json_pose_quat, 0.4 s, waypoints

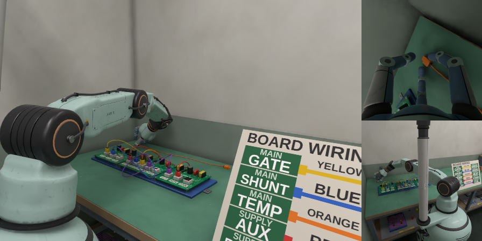R 632 460 29, 4 78 -63, -4 -63 -78, 32, tips 0 -24 147, 21 12 147, -21 12 147. Base. Camera -265 -553 401, 77 61 -19, 63 -78 1
{"arm": {"position": [0.632, 0.460, 0.029], "rotation": [0.431, -0.902, 0.024, -0.009], "gripper": 0.032, "thumb": [0.000, -0.024, 0.147], "index": [0.021, 0.012, 0.147], "middle": [-0.021, 0.012, 0.147]}, "base": [0.000, 0.000, 0.000]}

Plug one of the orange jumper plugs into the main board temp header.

{"arm": {"position": [0.633, 0.463, 0.021], "rotation": [0.436, -0.899, 0.024, -0.013]}}
